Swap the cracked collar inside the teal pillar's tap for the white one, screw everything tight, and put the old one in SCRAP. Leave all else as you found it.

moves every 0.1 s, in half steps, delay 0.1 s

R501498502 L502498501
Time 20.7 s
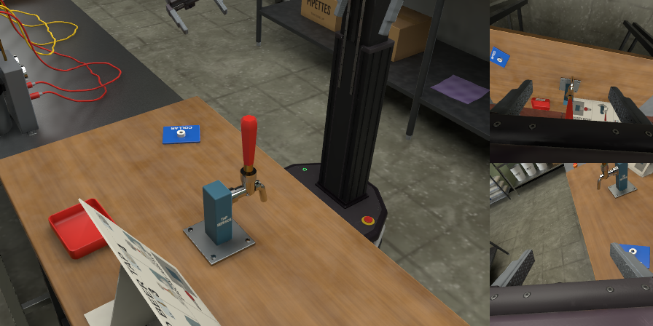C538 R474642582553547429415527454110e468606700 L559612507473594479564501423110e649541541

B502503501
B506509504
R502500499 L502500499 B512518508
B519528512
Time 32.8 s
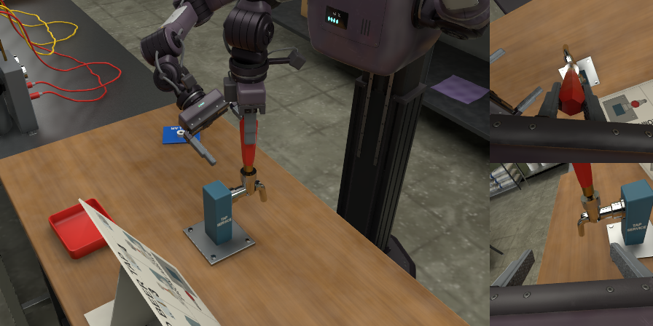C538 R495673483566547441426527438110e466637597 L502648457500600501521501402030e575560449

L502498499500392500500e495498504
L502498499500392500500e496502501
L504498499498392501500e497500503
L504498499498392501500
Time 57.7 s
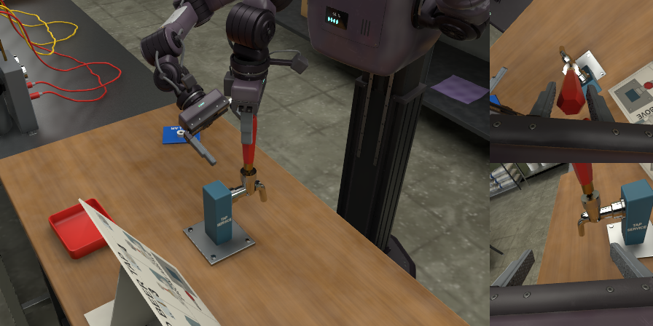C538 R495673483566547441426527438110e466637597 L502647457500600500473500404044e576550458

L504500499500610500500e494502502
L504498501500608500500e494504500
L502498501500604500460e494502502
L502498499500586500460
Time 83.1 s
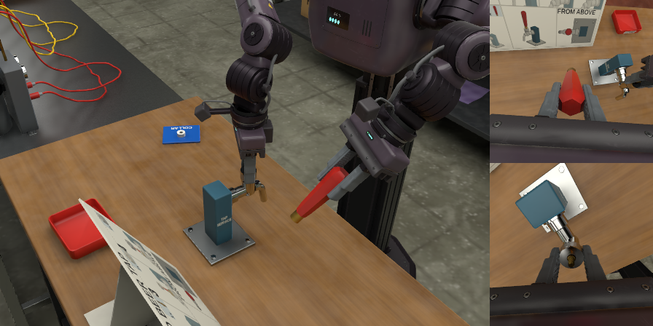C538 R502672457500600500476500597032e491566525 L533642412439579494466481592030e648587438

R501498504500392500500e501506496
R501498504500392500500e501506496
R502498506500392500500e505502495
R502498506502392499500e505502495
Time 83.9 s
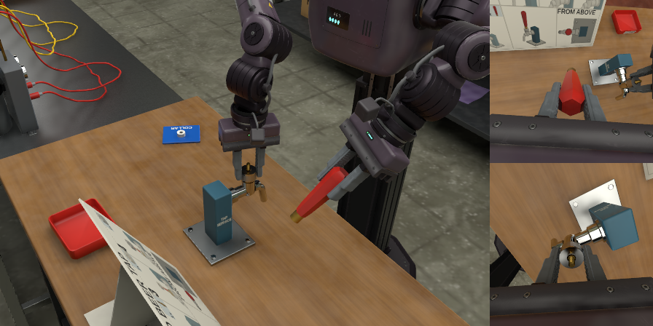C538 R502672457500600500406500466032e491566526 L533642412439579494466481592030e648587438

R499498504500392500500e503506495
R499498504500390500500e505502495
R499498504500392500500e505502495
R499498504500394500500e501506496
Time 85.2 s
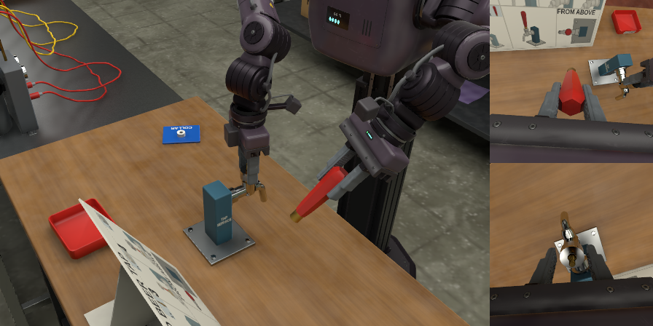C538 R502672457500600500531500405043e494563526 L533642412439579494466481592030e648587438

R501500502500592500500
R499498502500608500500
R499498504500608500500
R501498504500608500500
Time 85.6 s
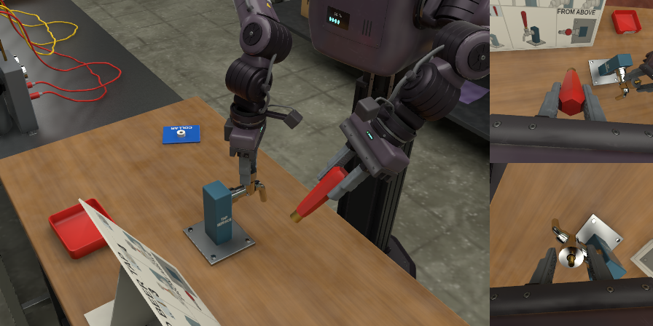C538 R502672457500600500466500406043e490568526 L533642412439579494466481592030e648587438

R501498504501608502500
R501498504501608502500
R501500504498608501500
R499500504498608501500
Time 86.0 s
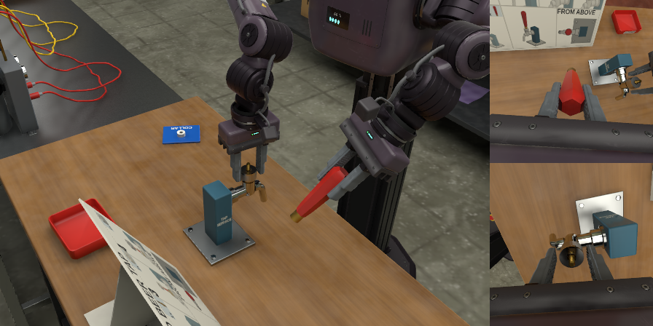C538 R502672457500600500407500462043e485574526 L533642412439579494466481592030e648587438

R499498504500608500500
R501498504500608500500e502514493
R501500502500608500500e509494495
R502498501500608500500e507500494
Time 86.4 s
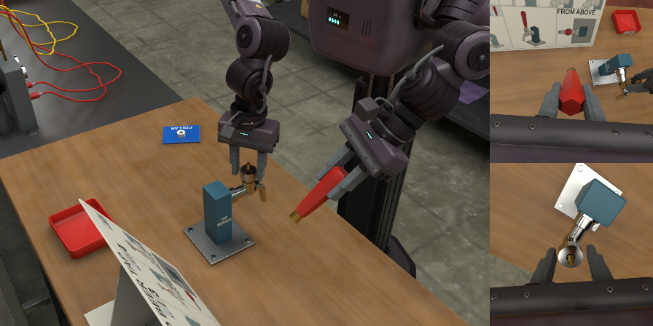C538 R502672457500600500410500544043e482580526 L533642412439579494466481592030e648587438

R501498504500608500500e503506495
R499500504500608500500e503502497
R499498504500608500500e503502497
R501498504500608500500e505502495
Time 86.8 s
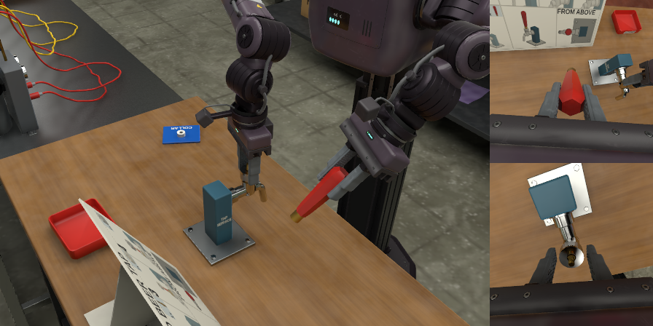C538 R502672457500600500472500596043e483579526 L533642412439579494466481592030e648587438

R501500504500608500500e505502495
R501498504500608500500e503506495
R499498504500608500500e501504498
R499498502500608500500e503506495
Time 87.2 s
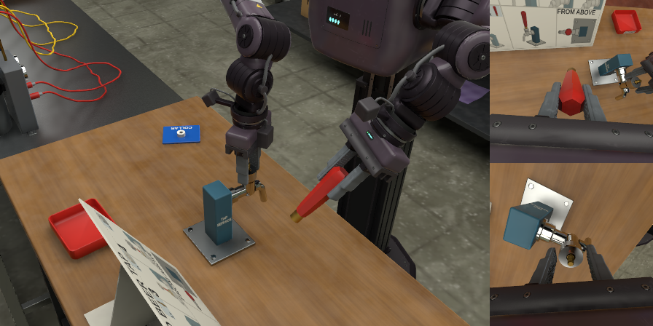C538 R502672457500600500553500585043e482579526 L533642412439579494466481592030e648587438

R501498502500608500500e505504495
R501500504500608500500e505498496
R501498504500604500460e503502497
R501498504500586500460e505498496
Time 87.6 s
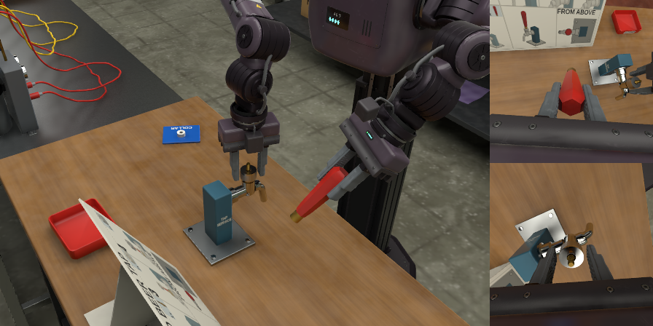C538 R502672457500600500598500518043e482579526 L533642412439579494466481592030e648587438

R499500504500562500460
R499498504500534500500
R499498504500510500462
hold
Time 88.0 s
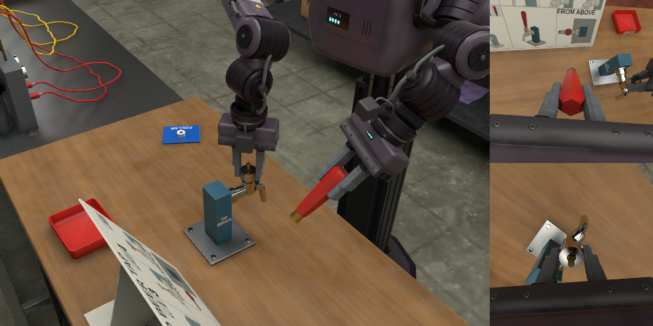C538 R502672457500600500598500479032e482580526 L533642412439579494466481592030e648587438

hold
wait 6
R501496504500466500500
R501496504500428500500e514478498
R501496504500408500500
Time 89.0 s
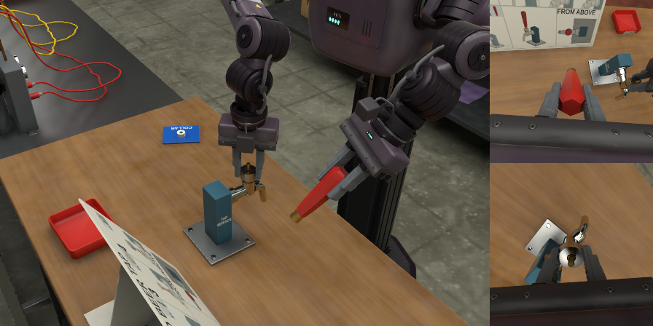C538 R502672457500600500599500490031e482579526 L533642412439579494466481592030e648587438

R501496504500398500500
R501496504500392500500e522472496
R501496504500390500500
R501496504500392500500
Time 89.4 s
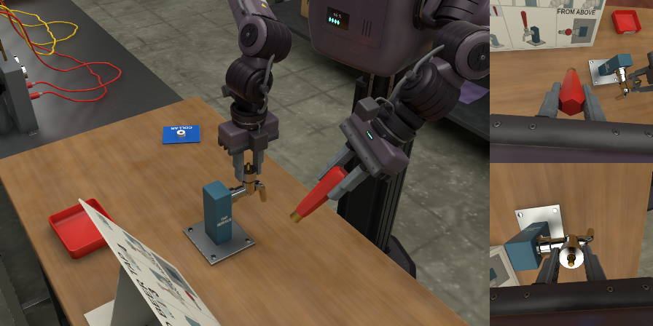C538 R502672457500600500579500562031e486573526 L533642412439579494466481592030e648587438

R501496504500392500500e528472496
R501496504500392500500
R501496504500392500500e513490496
R502496506500392500500e503502495
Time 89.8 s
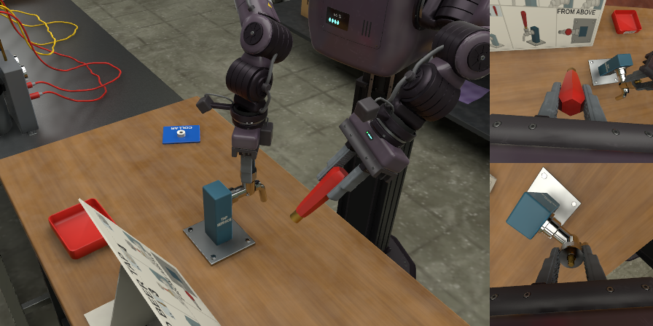C538 R502672457500600500506500600031e491566526 L533642412439579494466481592030e648587438

R502496506500392500500e503504495
R502496506500392500500e505502495
R502496506500392500500e503504495
R502496506500392500500e505504495
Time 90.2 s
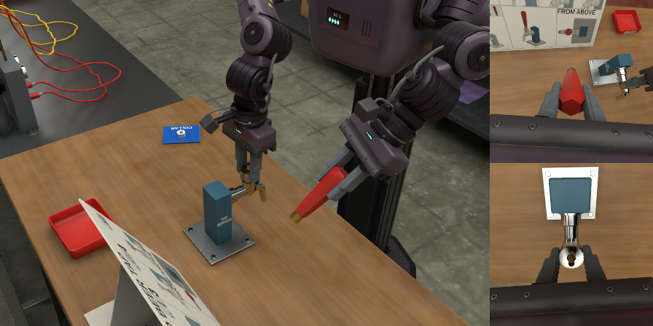C538 R502672457500600500430500572031e491566526 L533642412439579494466481592030e648587438

R502496506500392500500e507502494
R502496506500392500500e505502495
R500496506500392500500e500508494
R500496506500392500500e500508494
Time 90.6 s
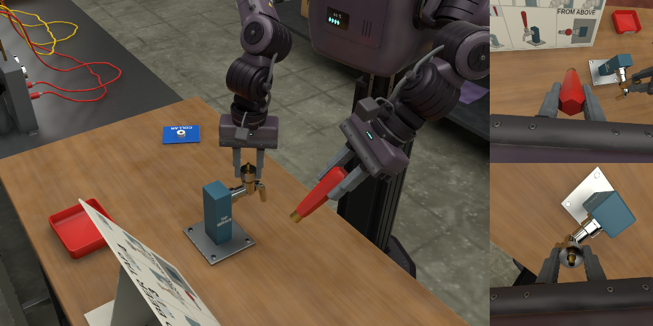C538 R502672457500600500400500496031e492565526 L533642412439579494466481592030e648587438

R500496506500392500500e507502494
R500496506500392500500e505504495
R499496504501392502500e503506495
R499496504500392500500e502506493
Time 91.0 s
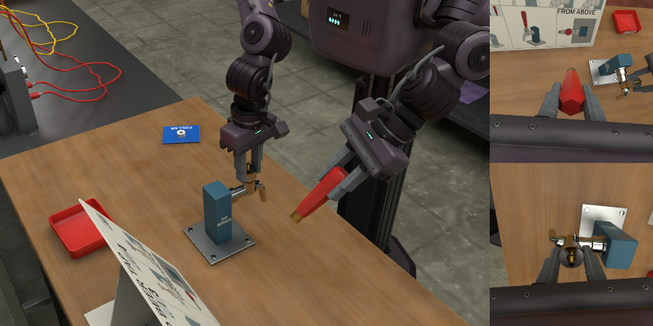C538 R502671457500600500436500423031e492565526 L533642412439579494466481592030e648587438

R499496504500394500500e500506494
R499496504500404500500
R499496504500420500511
R499496504500452500500
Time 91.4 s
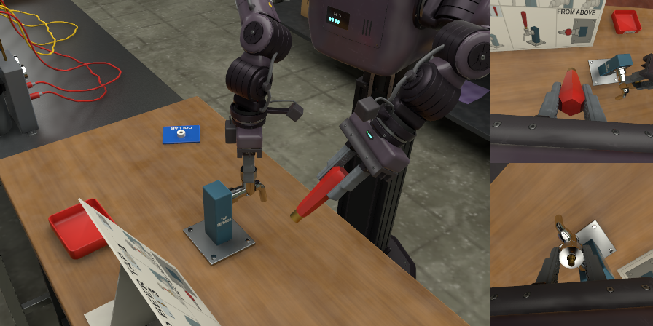C538 R502671457500600500510500401031e492565526 L533642412439579494466481592030e648587438

hold
hold
hold
R501500504
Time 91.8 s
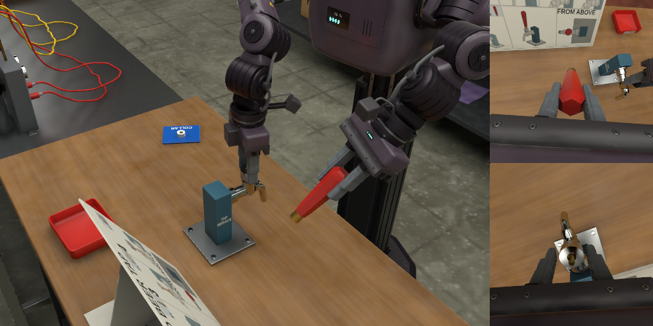C538 R502671457500600500531500405042e494563526 L533642412439579494466481592030e648587438

L501498502
hold
hold
hold
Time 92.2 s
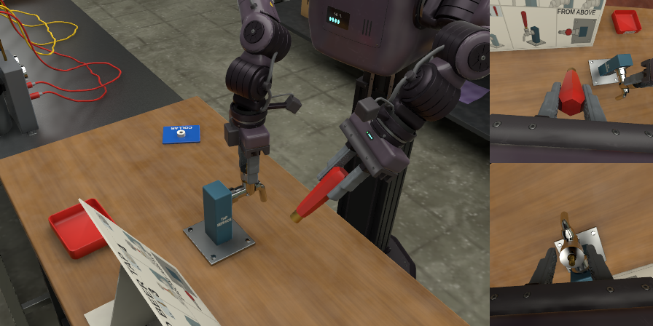C538 R502671457500600500531500405042e494563526 L533642412439579494466481592030e648587438

R501498504498546501500
R501498504498592501500
R499498502500608500500
R499498502500608500500
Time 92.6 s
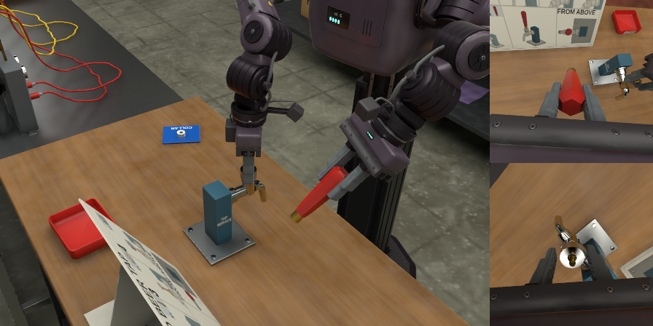C538 R502671457500600499486500401042e491566526 L533642412439579494466481592030e648587438

R501500504500608500500
R501498504500608500500
R499498504500608500500
R501498504500608500500
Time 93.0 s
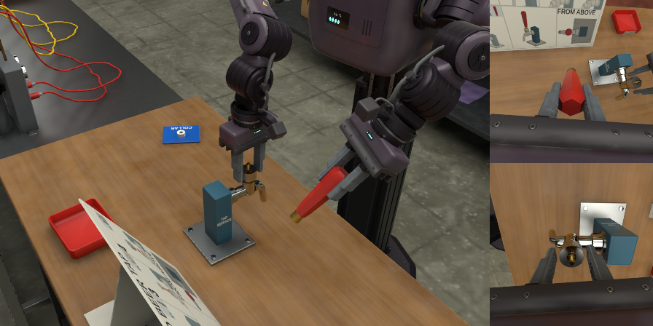C538 R502671457500600500417500444042e486572526 L533642412439579494466481592030e648587438

R501500504500608500500
R501500504500608500500
R499498504500608500500e499514496
R499498502500608500500e509494495
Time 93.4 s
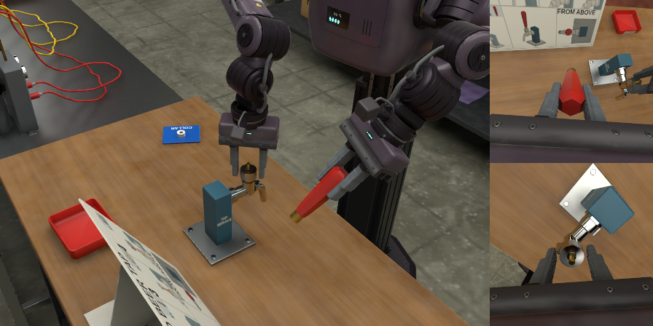C538 R502671457500600500403500525042e482579526 L533642412439579494466481592030e648587438

R501498502500606500500e507496496
R501498504500608500500e503504495
R501498504500608500500e503506495
R499500504500608500500e505504495
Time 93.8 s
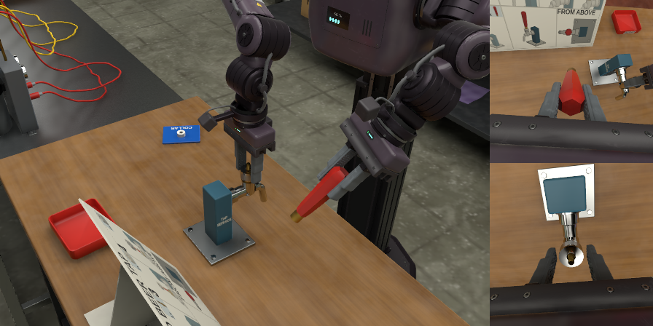C538 R502671457500600500453500588042e482579526 L533642412439579494466481592030e648587438

R499500504500608500500e505502495
R501498504500608500500e505502495
R501498504500610500500e503506495
R501498504500608500500e505504495
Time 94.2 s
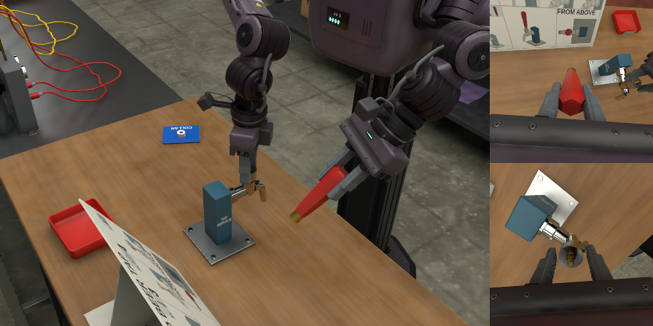C538 R502671457500600500534500594042e482579526 L533642412439579494466481592030e648587438

R499498504500608500500e503504495
R501498504500608500500e503504495
R501500502500608500500e507498496
R501500502500604500460e507502494
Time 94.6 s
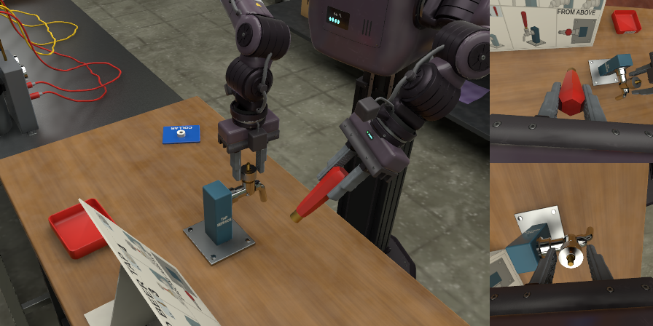C538 R502671457500600500593500538042e482579526 L533642412439579494466481592030e648587438

R501498504500586500460e503500497
R499498504500562500460
R499498504500532500500
R499498504500510500500
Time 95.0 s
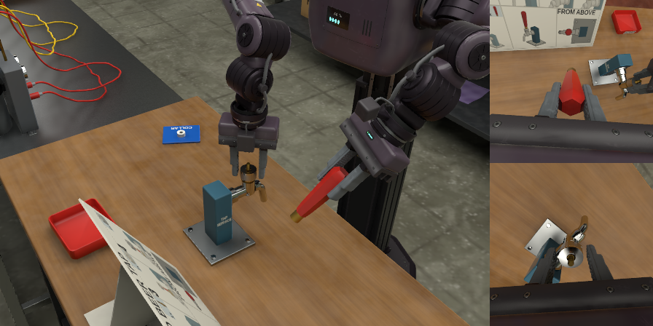C538 R502671457500600500598500481042e482579526 L533642412439579494466481592030e648587438

hold
hold
R501498502498500501461
hold
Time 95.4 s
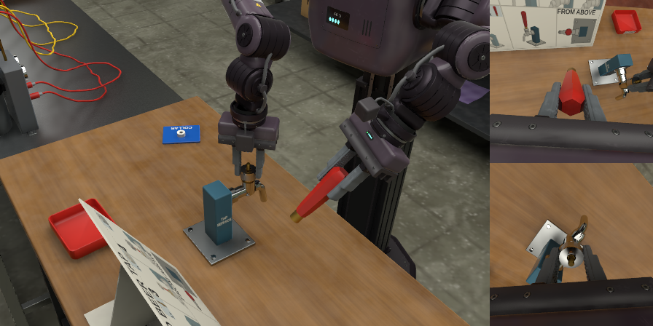C538 R502671457500600500598500479032e482579526 L533642412439579494466481592030e648587438

hold
R501498502500454500500e513486494
R501498504500408500500
R501498504500394500500
